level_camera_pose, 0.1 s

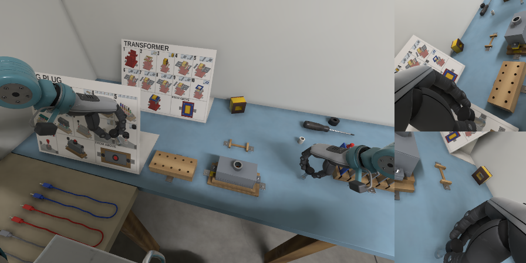R 360 508 294, 0 100 0, -42 0 91, 19, tips 15 28 124, 24 62 125, 7 63 125. L -229 368 330, 0 100 0, -71 0 -70, 18, tips 15 -29 124, 24 -62 125, 6 -61 125. Base. Head 15 48. Camera 577, 0 74 67, 100 0 0
R590627324500600500458500591019t500500500i500500500m500500500 L443592333500600500429500430018t500500500i500500500m500500500 B500500500 E500500

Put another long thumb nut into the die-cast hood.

R590617324500600500455500590004t501506499i499497499m500497498 L453591332500600500423500436003t501489497i499506498m500504499
